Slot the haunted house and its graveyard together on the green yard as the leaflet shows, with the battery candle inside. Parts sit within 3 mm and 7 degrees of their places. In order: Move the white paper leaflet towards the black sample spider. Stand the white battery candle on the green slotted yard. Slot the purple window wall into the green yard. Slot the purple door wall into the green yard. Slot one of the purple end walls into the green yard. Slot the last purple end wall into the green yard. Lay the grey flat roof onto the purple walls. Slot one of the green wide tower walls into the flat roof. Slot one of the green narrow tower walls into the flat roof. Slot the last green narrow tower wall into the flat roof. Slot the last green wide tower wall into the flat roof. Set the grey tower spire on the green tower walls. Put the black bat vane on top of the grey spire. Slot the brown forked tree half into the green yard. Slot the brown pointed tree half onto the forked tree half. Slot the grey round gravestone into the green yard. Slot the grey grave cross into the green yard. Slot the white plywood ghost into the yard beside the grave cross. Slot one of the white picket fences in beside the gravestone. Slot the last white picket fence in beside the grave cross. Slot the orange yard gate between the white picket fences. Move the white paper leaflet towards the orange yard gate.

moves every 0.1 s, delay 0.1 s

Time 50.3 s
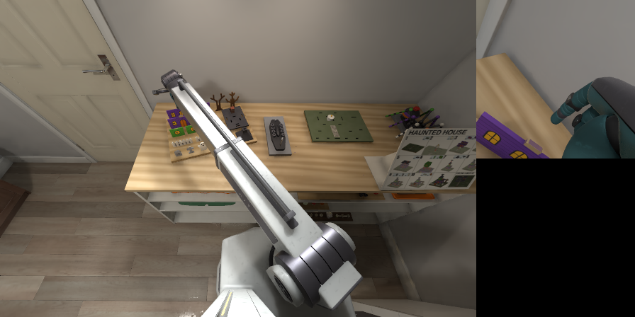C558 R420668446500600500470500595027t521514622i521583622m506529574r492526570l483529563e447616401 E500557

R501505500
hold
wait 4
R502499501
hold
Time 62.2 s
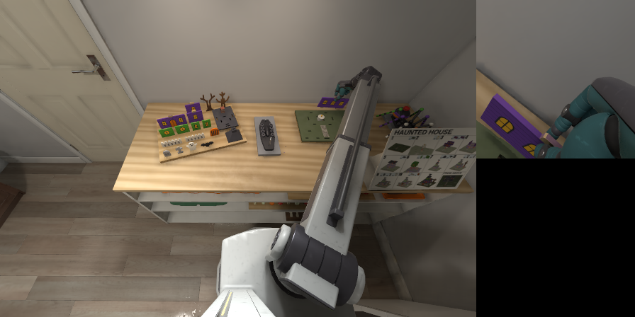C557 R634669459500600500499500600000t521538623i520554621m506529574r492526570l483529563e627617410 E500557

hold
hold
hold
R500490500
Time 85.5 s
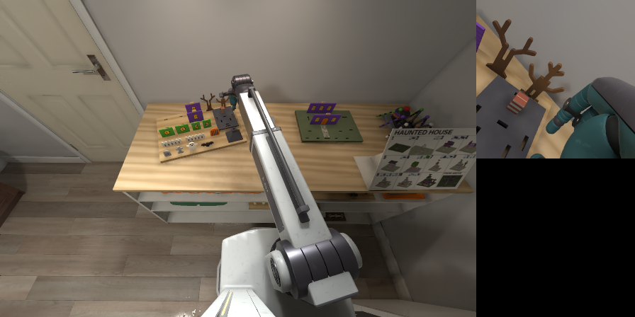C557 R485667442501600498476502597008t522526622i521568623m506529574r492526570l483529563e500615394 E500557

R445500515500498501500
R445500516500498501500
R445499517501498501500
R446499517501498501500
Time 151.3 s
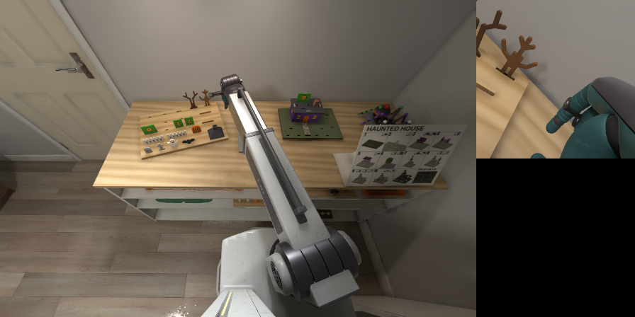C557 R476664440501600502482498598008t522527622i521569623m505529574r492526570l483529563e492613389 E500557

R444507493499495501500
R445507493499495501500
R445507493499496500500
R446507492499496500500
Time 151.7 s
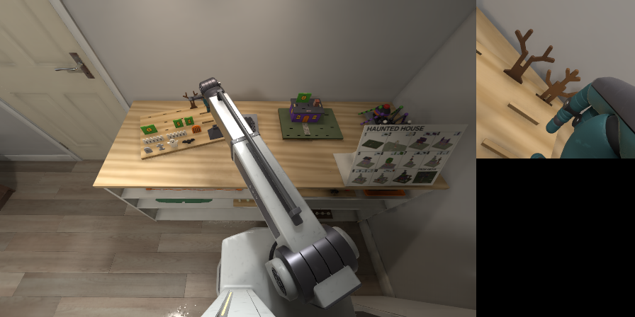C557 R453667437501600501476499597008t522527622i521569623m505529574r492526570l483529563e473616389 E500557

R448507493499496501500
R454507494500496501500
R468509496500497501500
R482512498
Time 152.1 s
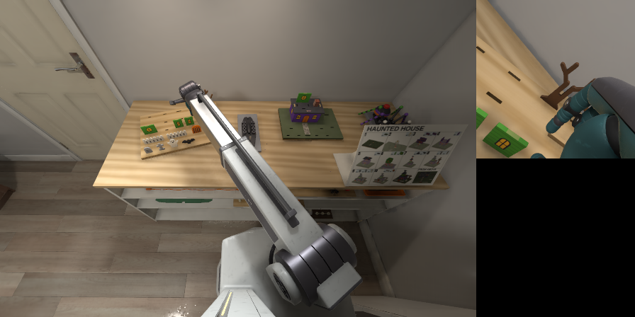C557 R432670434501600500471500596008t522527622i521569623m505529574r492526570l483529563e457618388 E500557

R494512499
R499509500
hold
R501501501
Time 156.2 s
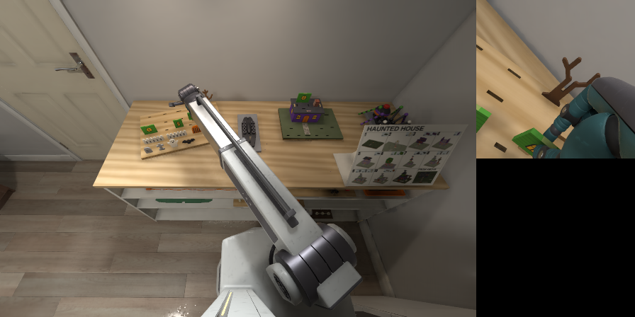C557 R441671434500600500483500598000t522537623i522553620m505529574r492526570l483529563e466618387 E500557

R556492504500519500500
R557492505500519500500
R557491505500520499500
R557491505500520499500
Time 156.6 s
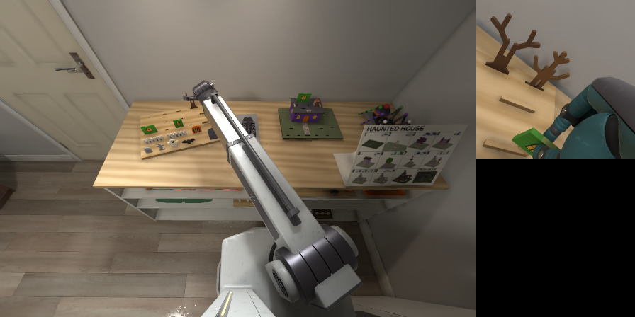C557 R464667436499600500510500600000t522537623i522553620m505529574r492526570l483529563e479615386 E500557

R557492504500520499500
R557492504500519499500
R557491505500519499500
R557491505499519500500
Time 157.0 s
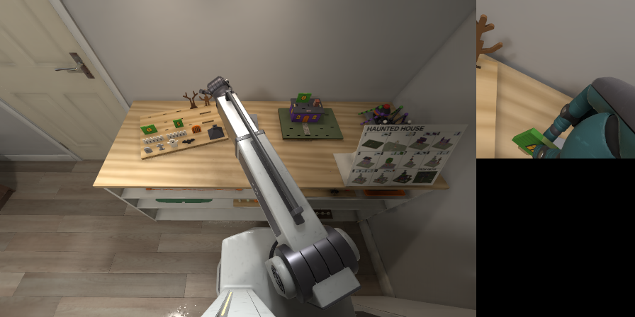C557 R487663438500600500537500593000t522537623i522553620m505529574r492526570l483529563e493612388 E500557

R556492505499519500500
R557492505500520499500
R557492505500520499500
R557491504500519499500
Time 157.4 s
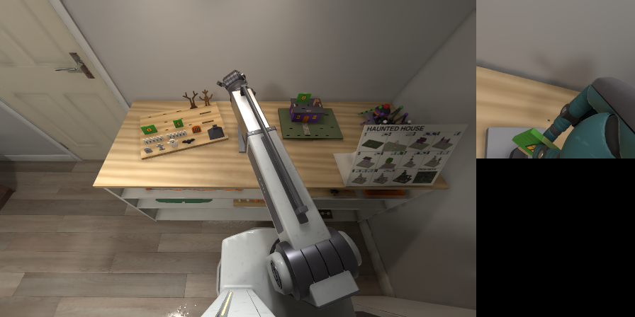C557 R510660439499600500561500579000t522537623i522553620m505529574r492526570l483529563e506609392 E500557

R557491505500519499500
R558491505500520499500
R557492505499520500500
R557492505499519500500
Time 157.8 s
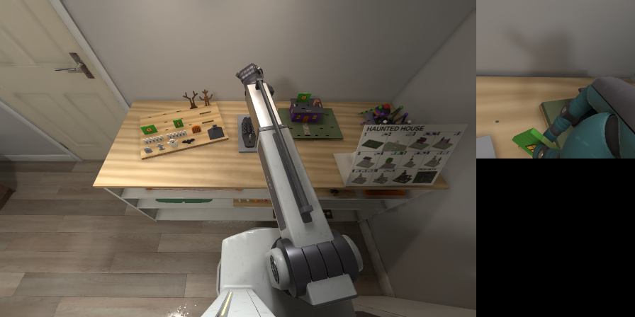C557 R534656441500600500580500560000t522537623i522553620m505529574r492526570l483529563e521606398 E500557

R557491505500519499500
R556491504500519499500
R556491504500519500500
R556492505500519500500
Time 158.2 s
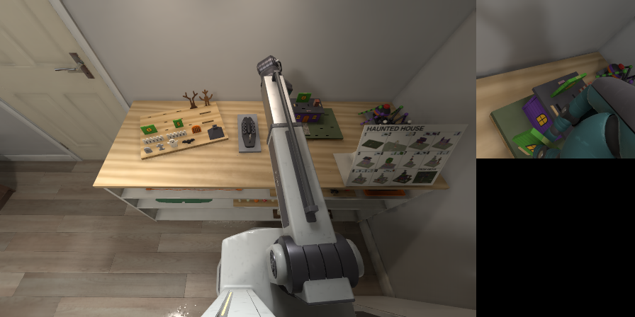C557 R557653443499600500593500536000t522537623i522553620m505529574r492526570l483529563e537603406 E500557

R552492505499518499500
R546494504499516499500
R533500502500511499500
R520508501500507499500
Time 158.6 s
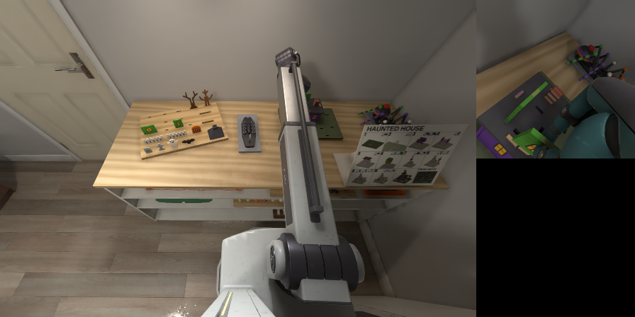C557 R577650444500600500599501512000t522537623i522553620m505529574r492526570l483529563e551601413 E500557

R509510501
R503508501500501500500
R500504501
hold
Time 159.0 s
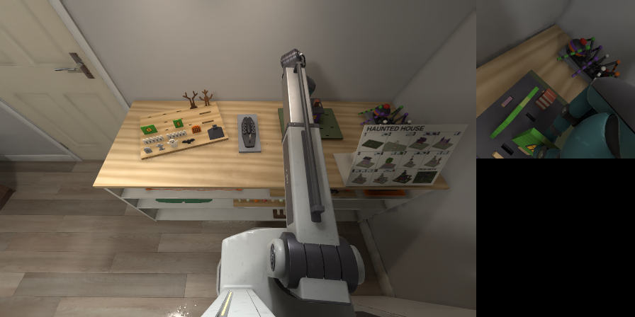C557 R580653444500600500600500508000t522537623i522553620m505529574r492526570l483529563e552604414 E500557

hold
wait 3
R500501500
hold
hold
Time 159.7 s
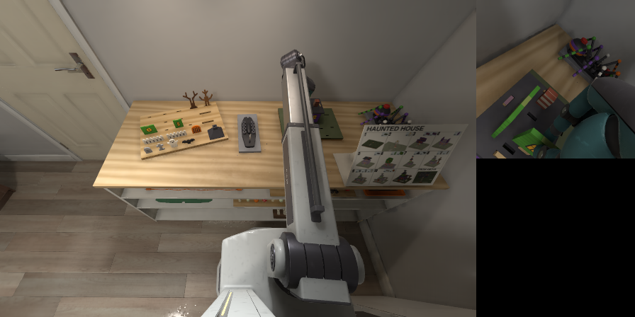C557 R580654445500600500600500508000t522537623i522553620m505529574r492526570l483529563e552604414 E500557

R500500500
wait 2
R501500501499501502500
R502500502499501504500
R503500504499501506500
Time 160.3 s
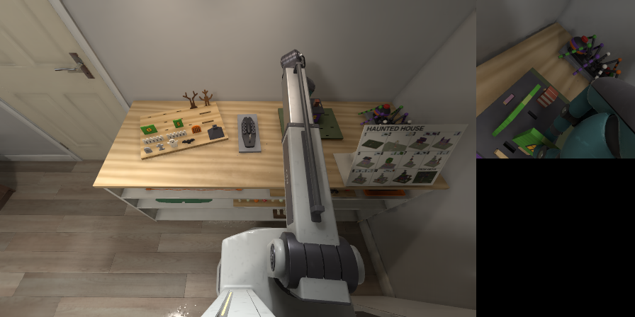C557 R580654445497600499600503507000t522537623i522553620m505529574r492526570l483529563e553603415 E500557

R503501504499501506500
R503501503499502506500
R502500503499502506500
R503500503499502507500
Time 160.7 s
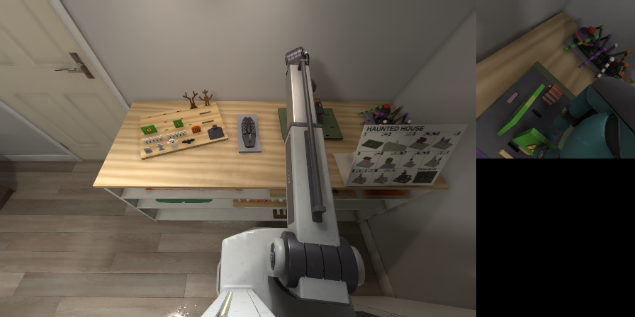C557 R581654446489599498599511505000t522537623i522553620m505529574r492526570l483529563e558602418 E500557

R503501504499501506500
R503502506499501505500
R502503508
R502503506
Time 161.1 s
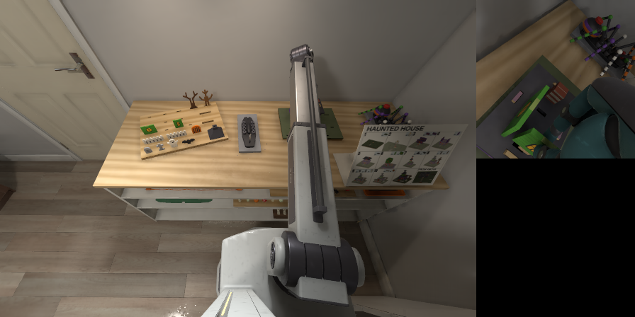C557 R581655448482598497598518503000t522537623i522553620m505529574r492526570l483529563e561601421 E500557

R501503502500500501500
R500505500
R500507500
R500509501
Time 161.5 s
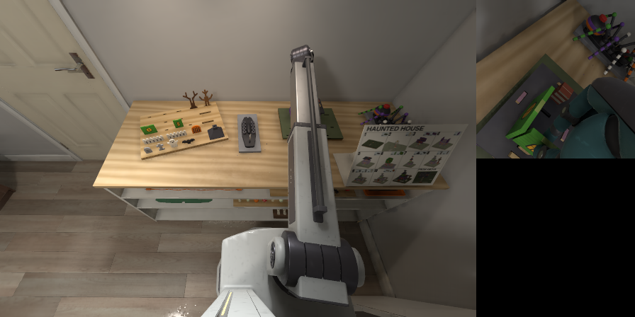C557 R581657449481598497598519503000t522537623i522553620m505529574r492526570l483529563e562603421 E500557

R501508501
R500505500
R500502500
hold
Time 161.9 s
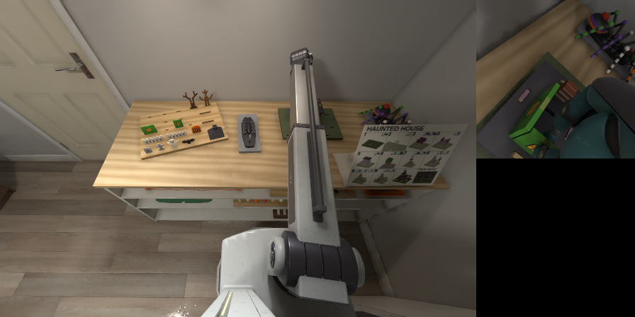C557 R581659449481598497598519503000t522537623i522553620m505529574r492526570l483529563e562605421 E500557

hold
Rt503487500i500505501
Rt506488499i499505501
Rt507487499
Rt500493499i499505500
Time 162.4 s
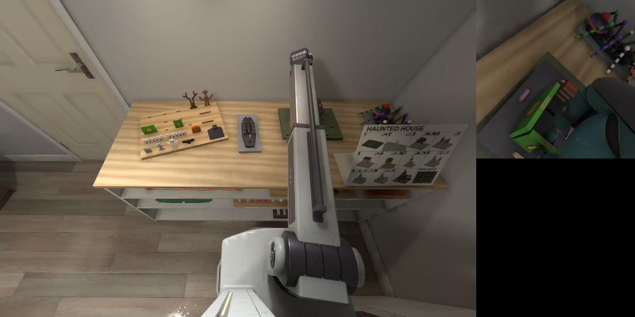C557 R581659449481598497598519503001t526527622i521557621m505529574r492526570l483529563e562605421 E500557

Rt495499500i500506501
Rt494503500i500509501
Ri501508501
Rt498503500i500505501
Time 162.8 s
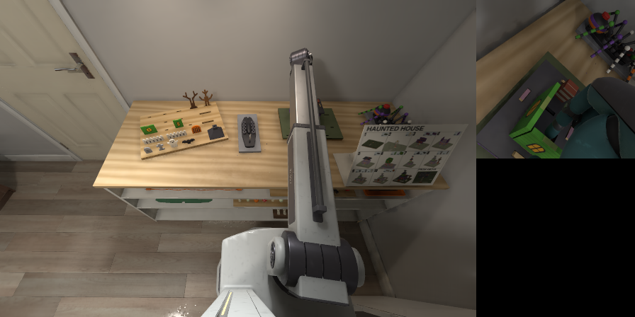C557 R581659449481598497598519503008t522525622i521565622m505529574r492526570l483529563e562605421 E500557

hold
hold
hold
hold
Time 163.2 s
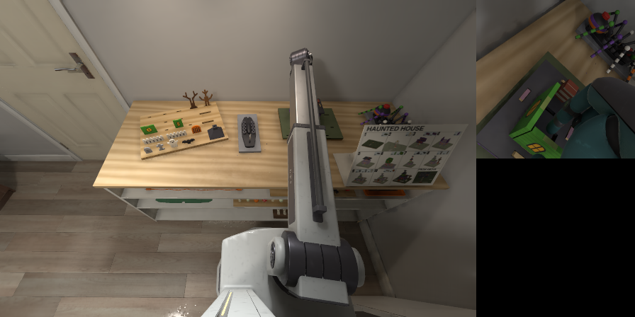C557 R581659449481598497598519503007t521527622i521568623m505529574r492526570l483529563e562605421 E500557

R501488500
R500475500
R493464499500498499500
R484462498500495499500
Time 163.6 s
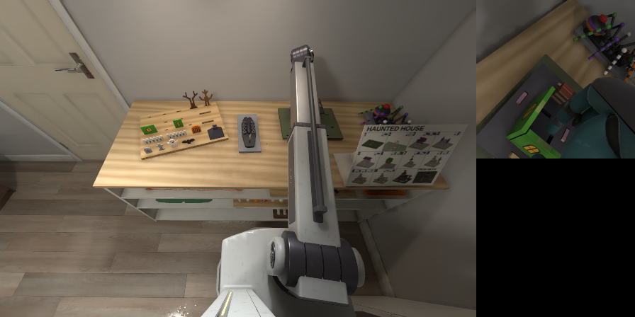C557 R581653449481598497598519503007t521527622i521568623m505529574r492526570l483529563e561597421 E500557

R468475496500490499500
R454492495500485499500
R445504494500483498500
R443508494501482498500
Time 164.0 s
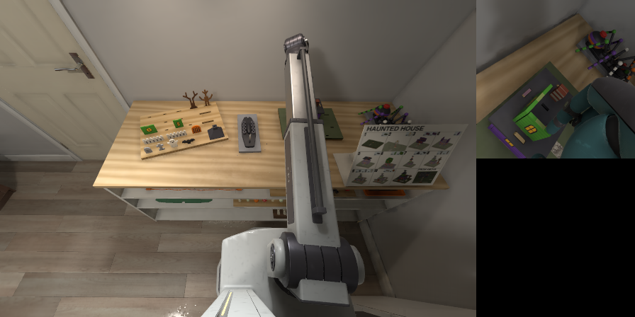C557 R566644447484599494597517519007t521527622i521568623m505529574r492526570l483529563e546593416 E500557

R444509494501482499500
R444509494501482499500
R444509494501482499500
R444510493501482499500
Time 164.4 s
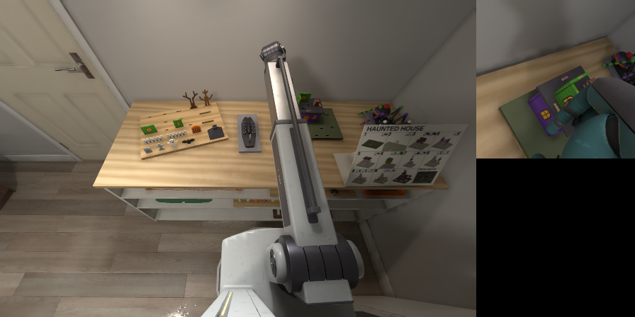C557 R543648444489599492589514544007t521527622i521568623m505529574r492526570l483529563e526597408 E500557

R444509494501483500500
R444509494501483500500
R445509494501482500500
R444509493502482499500
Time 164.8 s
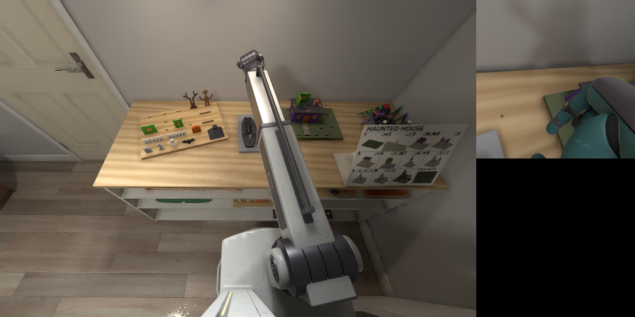C557 R520652442493599491575512565007t521527622i521568623m505529574r492526570l483529563e509601401 E500557

R444509493502482500500
R445509494501482500500
R445509494501482500500
R445509494502482500500
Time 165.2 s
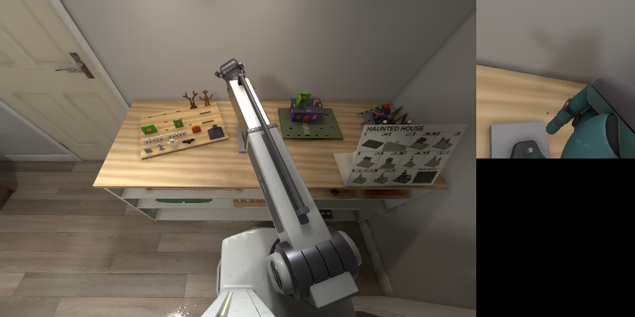C557 R496656439497600491556509582007t521527622i521568623m505529574r492526570l483529563e493604394 E500557

R444509493502482500500
R445509493502483500500
R445509494502482501500
R446509494502482501500
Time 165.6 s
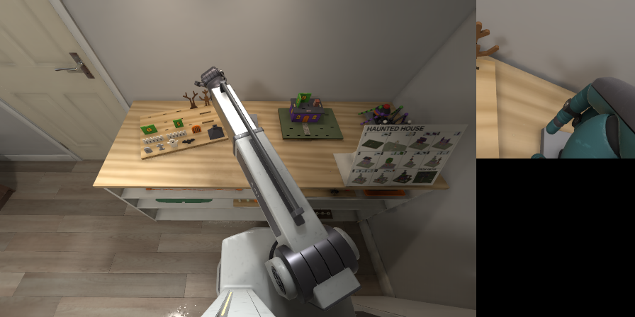C557 R473660436500600493534506594007t521527622i521568623m505529574r492526570l483529563e477608389 E500557

R445509494502482501500
R445509493502483501500
R445509493501483501500
R446509494502482501500
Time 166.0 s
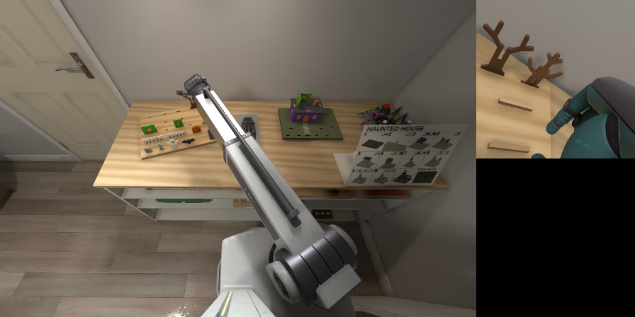C557 R449664433501600496509504600007t521527622i521568623m505529574r492526570l483529563e462612386 E500557

R445508494502482501500
R445508494502482501500
R449508495501483501500
R456509495501485502500
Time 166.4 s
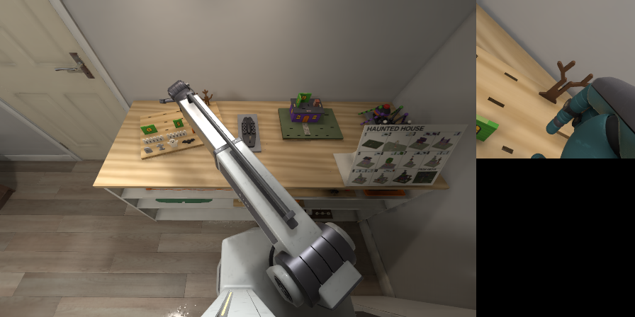C557 R426667430502600499483502598007t521527622i521568623m505529574r492526570l483529563e448616384 E500557

R468511497501490502500
R483512499501494501500
R494511500
R499509500
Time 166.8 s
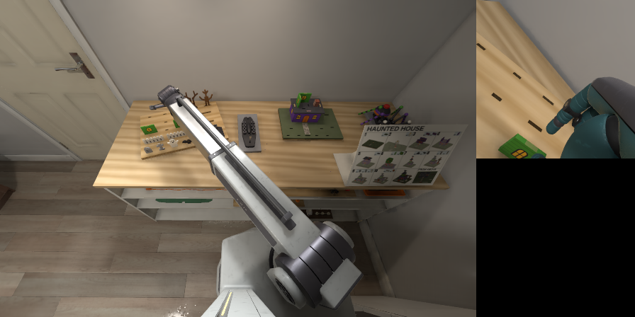C557 R415672428501600500470500595007t521527622i521568623m505529574r492526570l483529563e442620384 E500557

R501505501
hold
hold
hold
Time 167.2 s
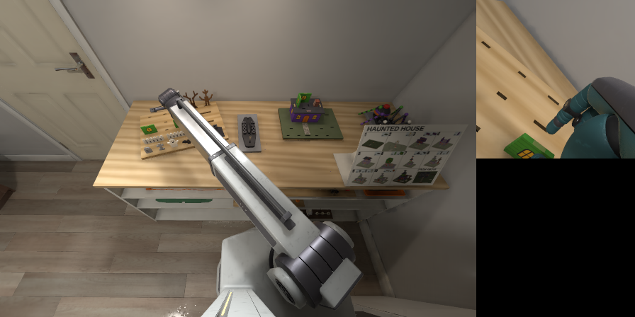C557 R414674428501600500470500595007t521527622i521568623m505529574r492526570l483529563e442621384 E500557

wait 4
R502507501500500501500
R502515502
R502518502
R501514502
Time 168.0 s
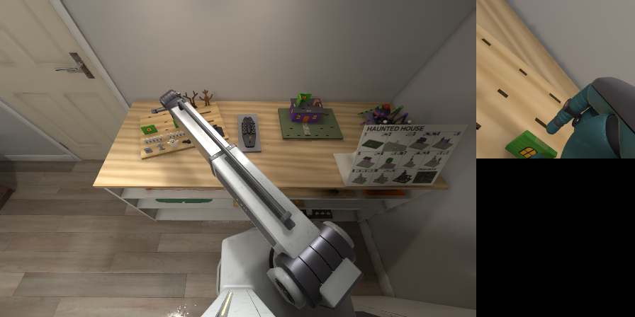C557 R415678429500600500470500595007t521527622i521568623m505529574r492526570l483529563e443626385 E500557

R501509501
hold
hold
R501499500
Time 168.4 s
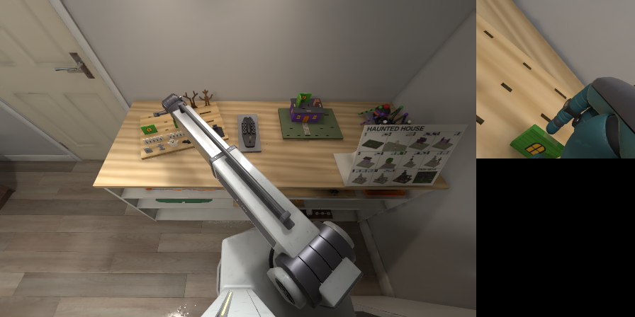C557 R415681429500600500470500595007t521527622i521568623m505529574r492526570l483529563e443628385 E500557

Rt500507500i501495500
Rt500512500
Rt500511500i501495499
Ri500493499
Ri500494499
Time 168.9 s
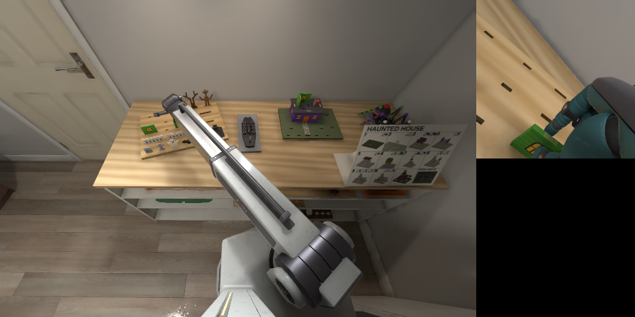C557 R415681429500600500470500595000t521536622i522563623m505529574r492526570l483529563e443628385 E500557

Ri499494499
Ri499493498
Ri499491497
Rt499502500i499490497
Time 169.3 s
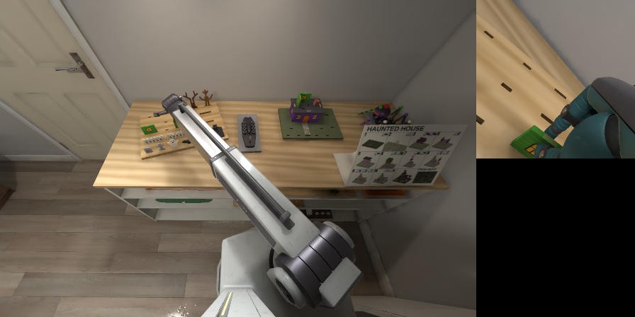C557 R415681429500600500470500595000t521538623i521556621m505529574r492526570l483529563e443628385 E500557

Rt499505499i500489496
Rt499508498i500489496
Rt500511496i500493497
Rt502514495i499495498
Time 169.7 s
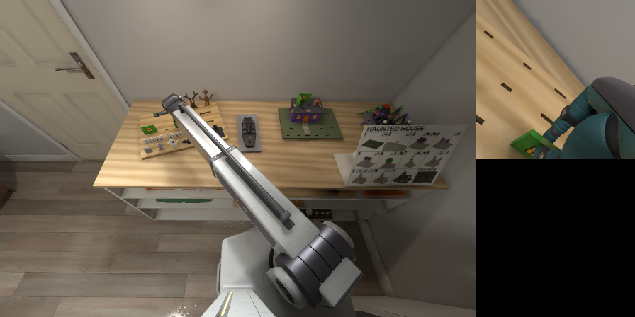C557 R415681429500600500470500595000t520536624i522552620m505529574r492526570l483529563e443628385 E500557

R501499501
R501495501
R501490500
R501481500
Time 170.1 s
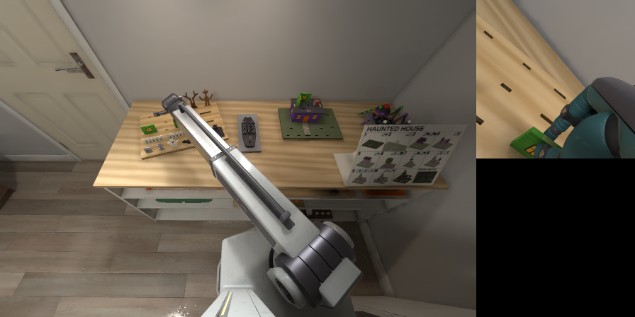C557 R415680429500600500470500595000t521538623i522555621m505529574r492526570l483529563e443626385 E500557

R504473500500501500500
R517469502500504500500
R533469503500509500500
R547476504499513500500
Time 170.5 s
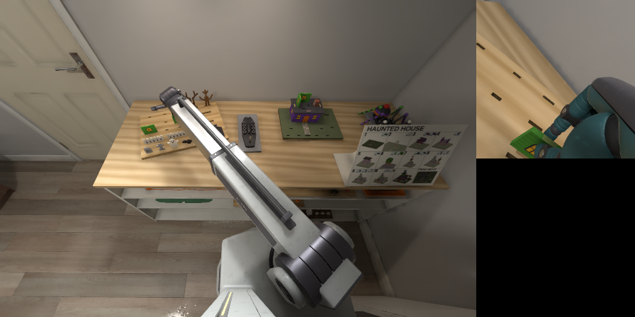C557 R419669429500600500474500596000t521538623i521555621m505529574r492526570l483529563e448616384 E500557

R555483505499515500500
R558488505500516500500
R559488505500516500500
R559488506500517499500
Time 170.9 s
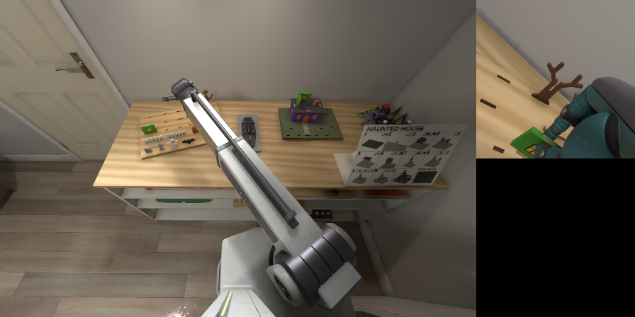C557 R441662431499600500495500600000t521538623i521555621m505529574r492526570l483529563e463610383 E500557

R558488506500517499500
R558488505500517499500
R559488505499516499500
R559488506499516499500
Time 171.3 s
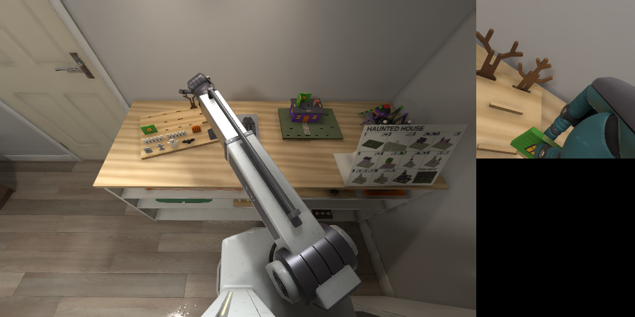C557 R465657433499600500518500598000t521538623i521555621m505529574r492526570l483529563e478606384 E500557

R559488506500516499500
R558488505500517499500
R558488505500517500500
R559488506500516500500
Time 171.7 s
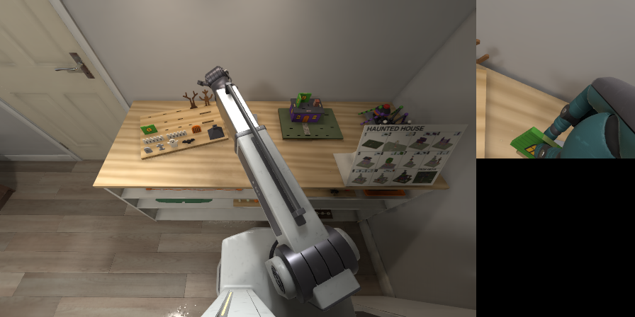C557 R488651435500600500541500591000t521538623i521555621m505529574r492526570l483529563e493602386 E500557

R559488506499516499500
R559487506499517499500
R559487506500517499500
R559488505500516499500
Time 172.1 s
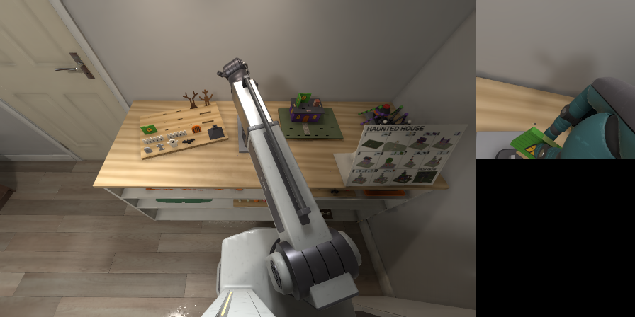C557 R512646437499600500561501579000t521538623i521555621m505529574r492526570l483529563e508597390 E500557

R559488505500516499500
R559488505500517499500
R558488505500517500500
R558488506499516500500
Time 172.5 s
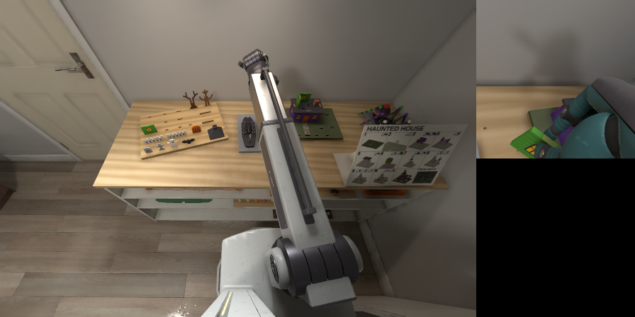C557 R536641439500600500578500563000t521538623i521555621m505529574r492526570l483529563e524593395 E500557

R558488506499516499500
R558488506500516499500
R559487505500517499500
R558487505500516499500
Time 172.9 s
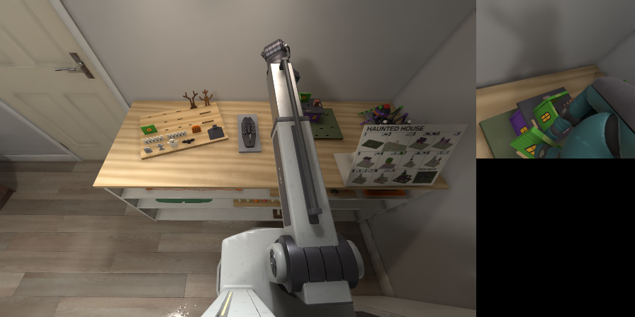C557 R560636441499600500590501544000t521538623i521555621m505529574r492526570l483529563e541588403 E500557

R558488505500516499500
R556492505500516500500
R555498505500516500500
R547511505499513500500
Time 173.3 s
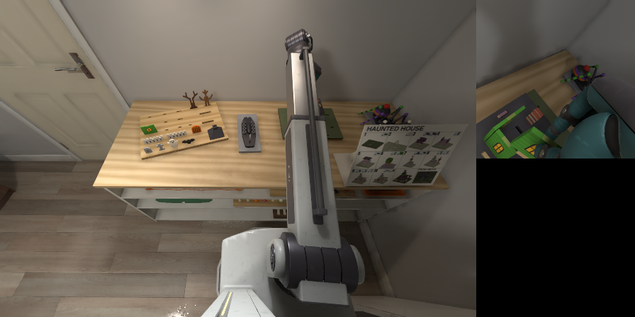C557 R584632443499600500598501521000t521538623i521555621m505529574r492526570l483529563e559585410 E500557

R537524504499510499500
R524534502500507499500
R513537501
R504533501
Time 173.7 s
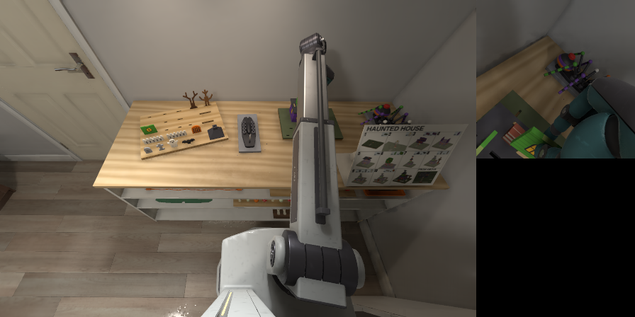C557 R597643444499600499600501508000t521538623i521555621m505529574r492526570l483529563e567596414 E500557

R501525501
R500516500
R500510500500501500500
R500505500
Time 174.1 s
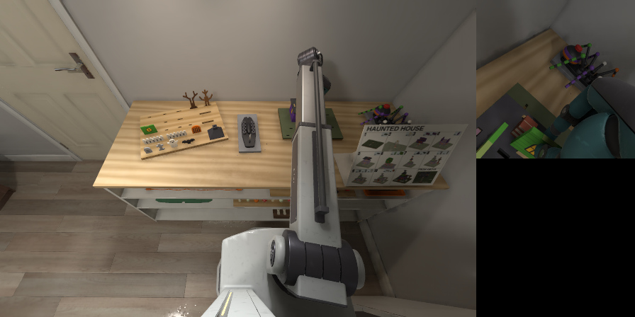C557 R598652444500600499600500508000t521538623i521555621m505529574r492526570l483529563e567603414 E500557

R500502501500500500500
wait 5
R500500500
hold
hold
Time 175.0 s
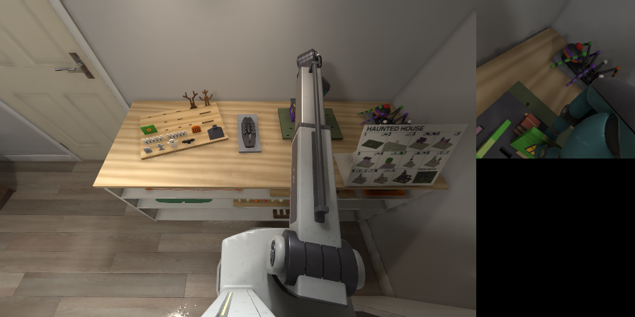C557 R597653445500600499600500508000t521538623i521555621m505529574r492526570l483529563e567603414 E500557

R500501502500502501500
R499502504500504503500
R499503505499505504500
R500503506499505504500
R500503508500504503500
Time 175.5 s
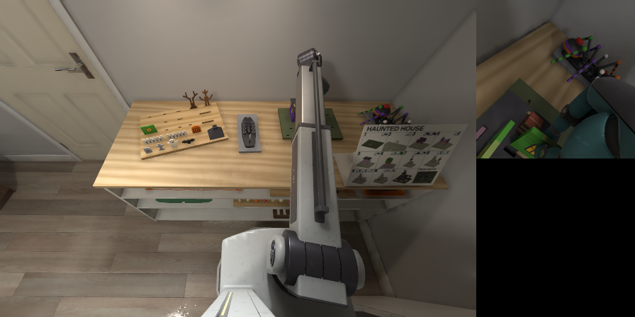C557 R597654446496600499600504502000t521538623i521555621m505529574r492526570l483529563e569603418 E500557

R500503509500502502500
R500503506500501501500
R501504502
R501506500
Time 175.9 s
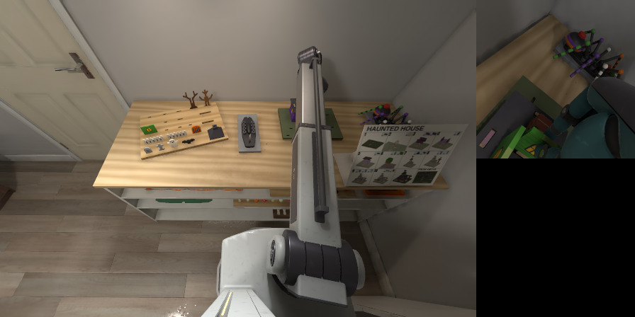C557 R597655449493600499600507499000t521538623i521555621m505529574r492526570l483529563e569604421 E500557

R500507500
R500508500
R500508500
R501505501
